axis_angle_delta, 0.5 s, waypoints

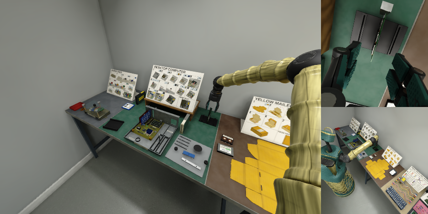R 846 -568 154, 0 0 -100, -64 -77 0, 55. Base. Head -10 35. Camera 137 -16 726, 81 -14 -58, -17 -98 0

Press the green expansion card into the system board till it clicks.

position: 1.5 -1.3 -3.5; rotation: -0.81 0.49 0.31 1.6; gripper: 0.8
base: 0.0 0.0 0.0
head: 0.1 0.0
